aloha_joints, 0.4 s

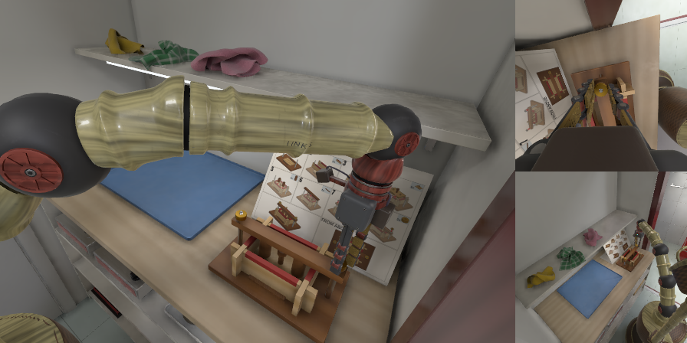R joints 33 33 11 51 0 84 56, 638 -400 151, 0 0 -100, -100 -1 0, 28. Torso joints 17. Base. Camera 263 -484 554, 64 56 -52, 69 -72 6
[0.581, 0.575, 0.189, 0.897, -0.005, 1.474, 0.983, 0.21, 0.017, 0.000, 0.000, 0.000]

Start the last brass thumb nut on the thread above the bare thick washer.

[0.579, 0.575, 0.191, 0.901, -0.007, 1.474, 1.943, 0.00, 0.017, 0.000, 0.000, 0.000]
